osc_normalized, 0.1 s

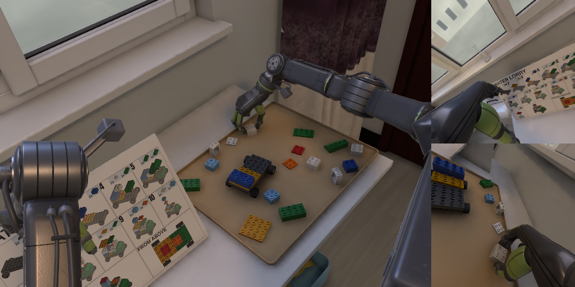R 598 -437 23, 0 1 -100, 69 72 0, 35, tips 15 22 124, 24 72 126, 6 72 125, -10 41 66, -21 39 60. L 533 248 366, 0 0 -100, -100 0 0, 96, tips 15 12 123, 21 -106 124, 4 -106 125, -13 -107 122, -28 -104 102. Base. Camera 116 385 835, 45 -59 -67, -84 -53 -9

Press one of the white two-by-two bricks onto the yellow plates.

[-0.001, 0.004, 0.002, 0.000, 0.000, 0.000, 0.27, 0.000, 0.000, 0.000, 0.000, 0.000, 0.000, 0.000, 0.000, 0.000, 0.000, 0.000, 0.000, 0.000, 0.000, 0.000, 0.000, 0.000, 0.000, 0.000, 0.000, 0.000, -1.00, 0.000, 0.000, 0.000, 0.000, 0.000, 0.000, 0.000, 0.000, 0.000, 0.000, 0.000, 0.000, 0.000, 0.000, 0.000, 0.000, 0.000, 0.000]
